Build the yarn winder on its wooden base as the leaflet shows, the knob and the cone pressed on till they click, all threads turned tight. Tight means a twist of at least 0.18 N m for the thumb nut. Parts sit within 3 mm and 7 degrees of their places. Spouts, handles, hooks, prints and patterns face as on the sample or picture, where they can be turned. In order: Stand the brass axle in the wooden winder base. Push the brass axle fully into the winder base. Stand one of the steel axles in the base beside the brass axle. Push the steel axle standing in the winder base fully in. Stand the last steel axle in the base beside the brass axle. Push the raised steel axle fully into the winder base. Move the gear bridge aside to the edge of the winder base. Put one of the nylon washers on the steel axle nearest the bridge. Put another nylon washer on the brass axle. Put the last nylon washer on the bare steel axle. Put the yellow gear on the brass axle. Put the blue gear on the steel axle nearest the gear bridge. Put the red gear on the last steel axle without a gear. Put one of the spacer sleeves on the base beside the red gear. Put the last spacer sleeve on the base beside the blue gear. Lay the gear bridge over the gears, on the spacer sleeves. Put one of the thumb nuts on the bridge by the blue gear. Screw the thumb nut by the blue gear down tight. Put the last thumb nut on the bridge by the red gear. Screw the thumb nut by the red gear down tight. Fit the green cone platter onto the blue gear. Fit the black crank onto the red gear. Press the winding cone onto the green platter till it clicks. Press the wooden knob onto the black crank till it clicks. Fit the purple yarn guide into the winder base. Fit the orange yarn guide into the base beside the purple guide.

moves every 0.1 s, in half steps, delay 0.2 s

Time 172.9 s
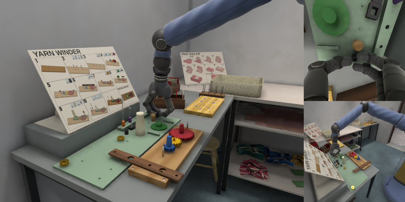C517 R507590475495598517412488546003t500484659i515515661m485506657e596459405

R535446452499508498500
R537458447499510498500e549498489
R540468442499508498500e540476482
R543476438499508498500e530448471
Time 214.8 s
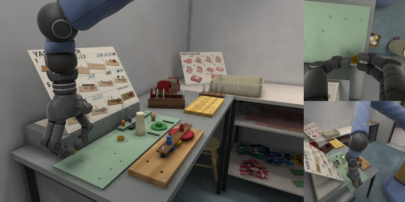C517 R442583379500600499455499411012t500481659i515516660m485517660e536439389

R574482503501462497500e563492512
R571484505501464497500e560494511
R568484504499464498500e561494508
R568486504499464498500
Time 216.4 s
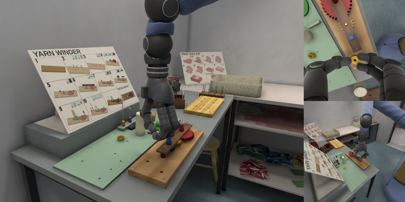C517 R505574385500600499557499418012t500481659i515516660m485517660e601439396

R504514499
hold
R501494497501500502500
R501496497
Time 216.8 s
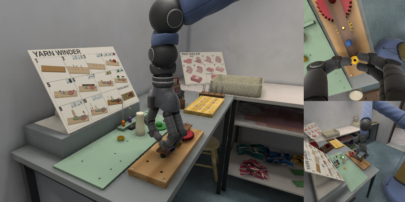C517 R508580385501600500560499420012t500481659i515516660m485517660e603442397

R501498497500500500500
hold
R499496498
R500496500496500501500
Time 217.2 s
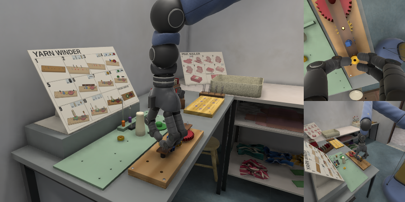C517 R508580385501600500561499420012t500481659i515516660m485517660e604443397

R503496503493500503500e530532510
R506498504e528532511
R505502502496500501500e516520507
R500500500
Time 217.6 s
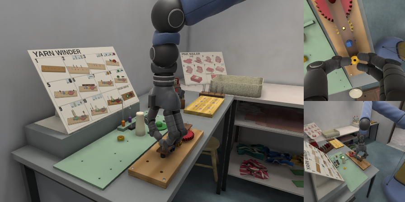C517 R508579386500600496560497420012t500481659i515516660m485517660e606445398

R499500498
R501502497
R501502497
R501502497
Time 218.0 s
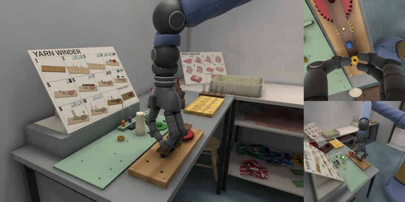C517 R508580386500600495561497421012t500481659i515516660m485517660e607447398

R501502497
R501504497
R501506497
hold
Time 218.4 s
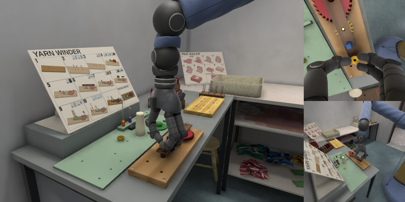C517 R508582386499600495561497420012t500481659i515516660m485517660e607447399

hold
R501496497
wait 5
Rt500503499i500498499m500498499
Rt500501500i500499500m500499500
Rt500498500i500501500m500501500
R501498497t500497500i500503500m500503500
Rt500495500i500505500m500505500
Rt500495500i500507500m500506500
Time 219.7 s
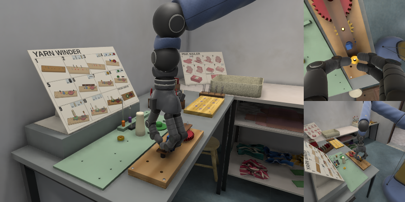C517 R508582386499600495561497420014t500480659i515516660m485517660e607448399

hold
hold
hold
hold
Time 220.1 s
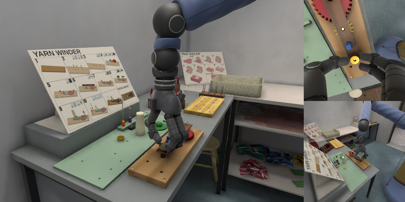C517 R508583386499600495561497420025t500475659i515523660m485523660e607448399

R501492497
R504484494
R508480493499494498500
R510484492495482493500
R510492492492472490500
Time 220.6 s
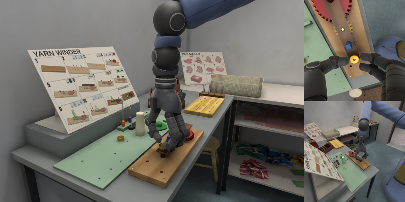C517 R509581386500600495561497421026t500475659i515524660m485524660e608447399

R506496493493468488500
R508498493493466488500
R508498493493466488500
R507502495496472489500
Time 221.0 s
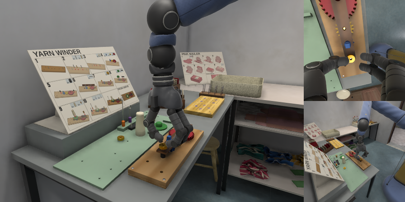C517 R511580385509599491575488435026t500475659i515524660m485524660e602442397

R505508496496480491500
R505510502498488494500
R513506512499494498500
R524506512
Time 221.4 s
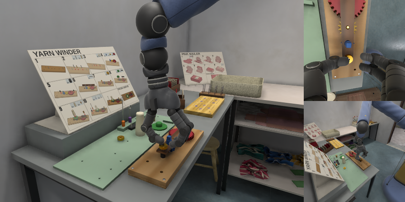C517 R512581384518598490585480451025t500476658i515524660m485524660e591437396

R532504500
R531504481t500497503
R519504467t500497503
R503504463t500497503
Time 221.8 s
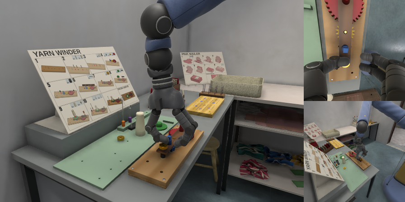C517 R516581386517598491586480452025t500476657i515524660m485524660e594437396

R484504465
R474506478t500497503
R466504496
R472504515t500495504
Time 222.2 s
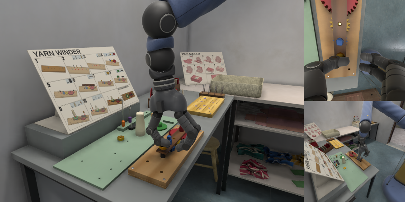C517 R515581380517598491585481451025t500476658i515524660m485524660e594437396

R485504527
R504504533t500493505
R522504528
R534504515t500492505
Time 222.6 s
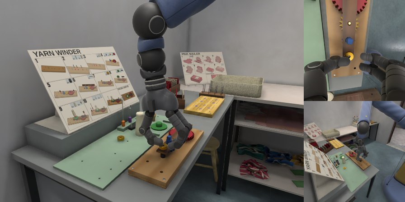C517 R510581383518598491585480452023t500478657i515524660m485524660e588436396

R537504496
R531506481t500493505
R519508467
R504508460
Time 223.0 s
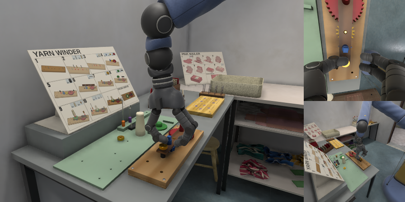C517 R516581386517598491586481452028t500473659i515524660m485524660e594437396

R484508463t500496504
R472508479t500496504
R469508497
R473506513
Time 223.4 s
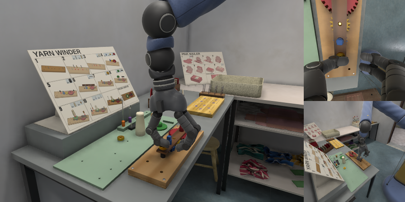C517 R515581380517598491585481452026t500475659i515524660m485524660e594437396

R485506527
R503506531
R522506528t500492505
R534506515
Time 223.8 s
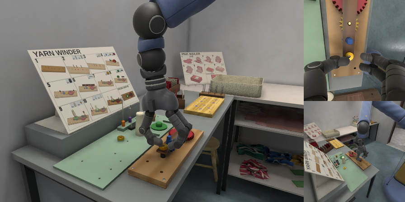C517 R510581383518598491585480452024t500477658i515524660m485524660e588436396

R537506496
R533508479
R520508464
R505510457t500498503
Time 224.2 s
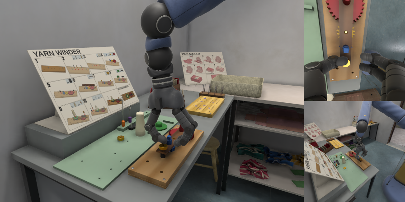C517 R516581386517598491586481452030t500471660i515524660m485524660e594437396

R485510463t500498503
R472508479
R467508498
R475506514t500496504
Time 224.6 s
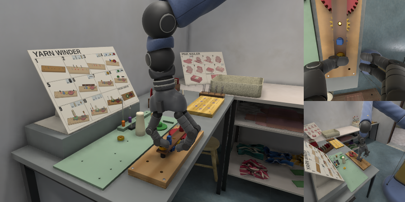C517 R515581380517598491585481452027t500474659i515524660m485524660e594437396

R494506524
R507506523
R510506513t500493504
hold
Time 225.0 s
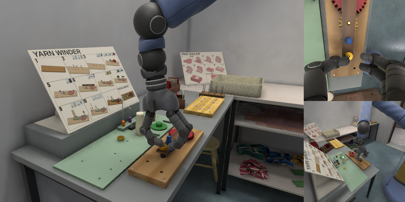C517 R511581383518598491586480452024t500477658i515524660m485524660e588436396

Rt500493504
hold
R506506504
R516506513t500493504
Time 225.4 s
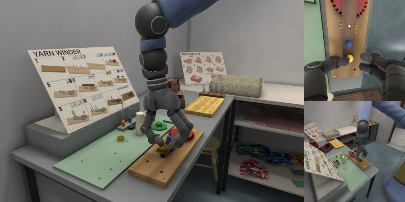C517 R511581384517598491586480452025t500476659i515524660m485524660e589437396

R525506514
R532506500
R530508482
R521508466
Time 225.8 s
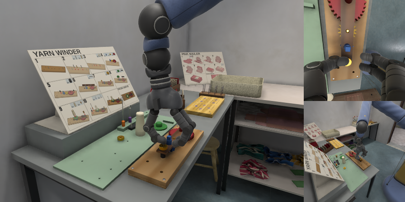C517 R514581386517598491586480452027t500474659i515524660m485524660e592437396

R504508460
R484508465t500497504
R473506480
R469506497
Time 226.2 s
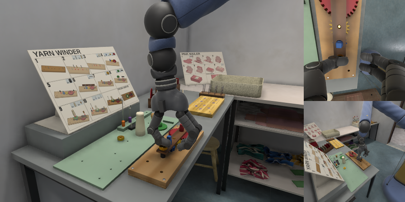C517 R517581381517598491585481452027t500474659i515524660m485524660e596438396

R473506513
R485506527
R504506533
R522506528t500493504
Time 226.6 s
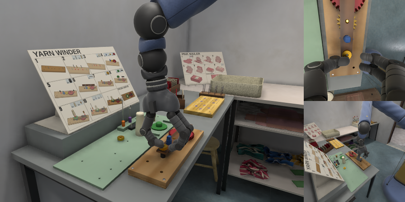C517 R511582381518598491585480452024t500477658i515524660m485524660e588436396

R534506515t500493504
R537506496t500493504
R533506479
R520508464t500496504
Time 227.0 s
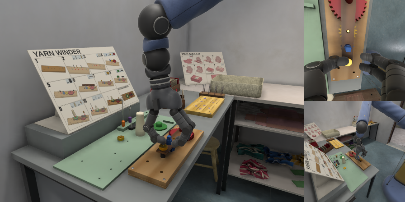C517 R514581386517598491586480452027t500474659i515524660m485524660e592437396

R504508460
R484508465t500497504
R472506479t500497504
R467506498
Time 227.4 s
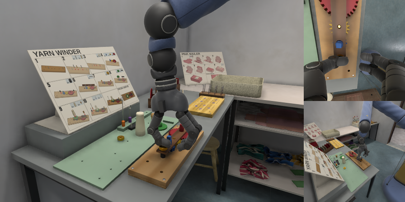C517 R517581381517598491585481452027t500474659i515524660m485524660e595438396

R473506515t500496503
R487506528
R504504533
R522504528t500493504
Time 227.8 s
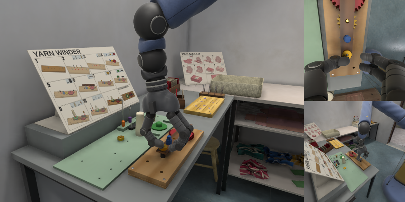C517 R511582381518598491585480452024t500477658i515524660m485524660e588436396

R534504515
R537506496
R533506479t500496503
R523508465
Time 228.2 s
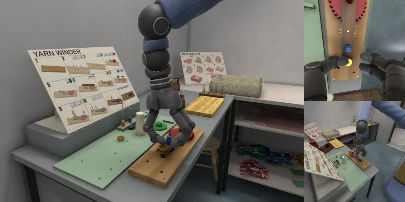C517 R514581386517598491586480452029t500472659i515524660m485524660e592437396

R507510458t500502502
R488508464t500502502
R474508478t500502502
R468506495t500500502
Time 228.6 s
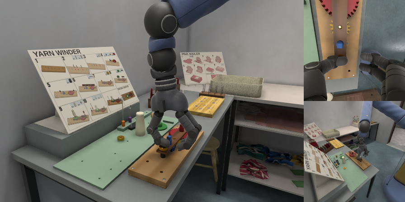C517 R517581381517598491585481452029t500472659i515524660m485524660e596438396

R475504512t500498502
R492504523
R505500524500496500500t500495503
R504492516501490504500t500494503
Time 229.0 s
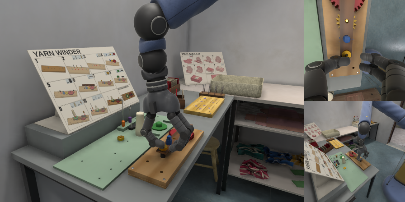C517 R511582381518598491585480452023t500478658i515524660m485524660e588436396

R498488507505484507500t500494503
R492490501505476509500t500495502
R489494500505470513500t500500499
R490500502505468513500t500502498
